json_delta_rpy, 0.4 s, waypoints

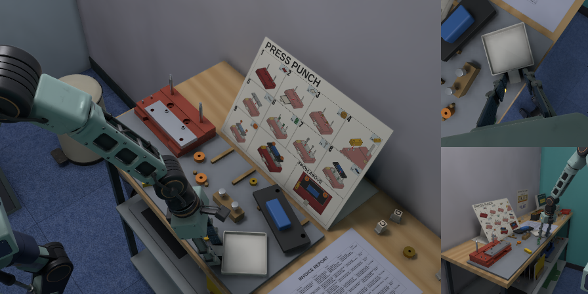R 490 -284 36, 26 -16 -95, -54 -84 0, 44. Base. Camera 210 -821 1117, 31 56 -76, 87 -49 0

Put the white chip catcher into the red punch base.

{"arm": {"position": {"x": 0.0, "y": -0.1, "z": 0.3}, "rotation": {"roll": -0.4, "pitch": 0.2, "yaw": 0.0}, "grip": 0.17}, "base": {"forward": 0.1, "left": -0.2, "turn_left": 0.0}}
